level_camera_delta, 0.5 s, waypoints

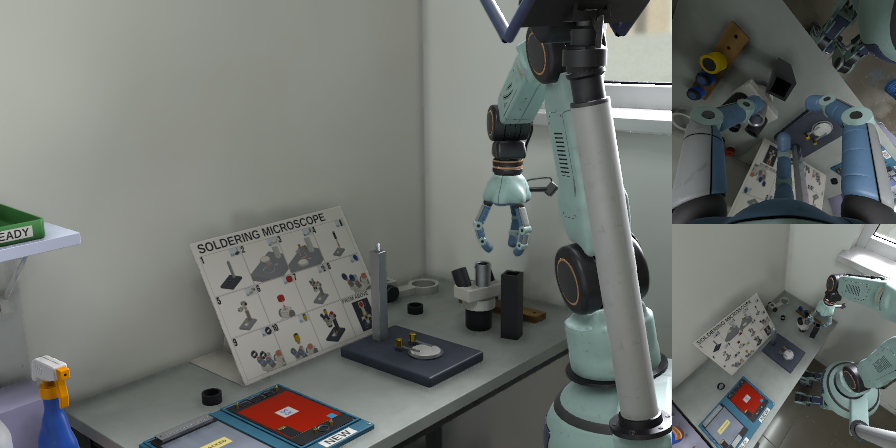R 331 470 1673, -1 100 -1, -53 -1 -85, 55, tips 0 -35 147, 31 18 147, -30 17 147. Base. Camera 673, -1 24 97, 100 4 0

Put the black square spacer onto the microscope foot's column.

R513515506500499499500t500500500i500500500m500500500 B500500500
